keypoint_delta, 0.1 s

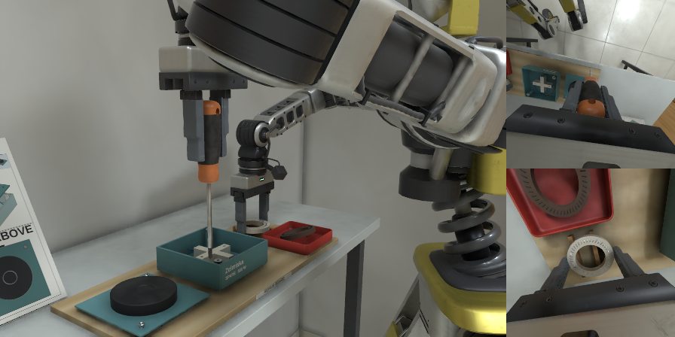R 1 327 1004, 0 100 0, -57 0 -82, 79. L -56 85 555, 1 100 0, -56 0 -83, 33. Base. Camera 368, 0 19 98, 100 0 0

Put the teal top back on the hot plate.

R499487498492500487509500512 L500500500506499508495499492
